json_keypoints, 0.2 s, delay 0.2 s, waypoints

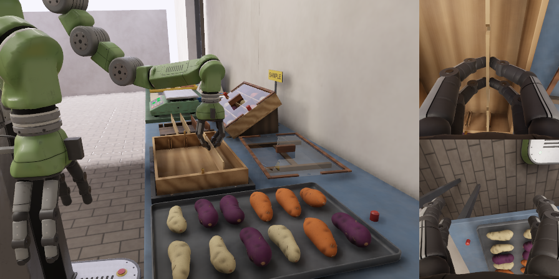R 275 -539 145, 0 0 -100, 0 100 0, 126, tips 18 -74 147, 18 74 147, -18 74 147, -18 -74 147. L 551 -7 74, -4 1 -100, 99 11 -4, 0, tips 18 5 146, 18 -8 146, -18 -7 146, -18 5 145. Base. Camera 489 -951 398, 6 95 -31, 100 -8 -4
{"right": {"points": [275.6, -539.0, 264.7, 275.3, -611.8, 144.6, 275.3, -465.7, 144.8], "thumb": [18.4, -73.9, 146.7], "index": [18.4, 73.7, 146.7], "middle": [-18.4, 73.7, 146.7], "ring": [-18.4, -73.7, 146.7]}, "left": {"points": [555.8, -7.9, 194.2, 560.6, -6.0, 73.9, 540.8, -8.3, 74.7], "thumb": [18.5, 4.6, 145.5], "index": [18.4, -7.8, 145.7], "middle": [-18.4, -7.3, 145.7], "ring": [-18.4, 5.3, 144.9]}, "base": [0.0, 0.0, 0.000]}

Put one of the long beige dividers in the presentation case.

{"right": {"points": [275.6, -538.4, 265.7, 275.5, -611.4, 145.7, 275.5, -465.3, 145.8], "index": [18.4, 73.6, 146.7], "middle": [-18.4, 73.6, 146.7], "ring": [-18.4, -73.6, 146.7]}, "left": {"points": [555.1, -6.8, 182.8, 560.2, -5.2, 62.5, 540.4, -7.4, 63.3], "thumb": [18.4, -32.8, 115.1], "index": [18.4, 42.2, 96.8], "middle": [-18.4, 41.9, 98.7], "ring": [-18.4, -40.7, 102.8]}, "base": [-0.4, 0.6, 0.000]}
